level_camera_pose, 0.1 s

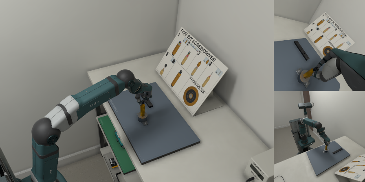R 40 928 958, 0 100 0, 77 0 64, 5, tips 17 33 124, 16 62 125, 7 45 70. Camera 1068, 1 67 74, 100 -1 0
R510732489500600500577500564005t500500500i500500500m500500500

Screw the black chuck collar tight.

R510732489500600500577500564009t497497500i503503500m500500499
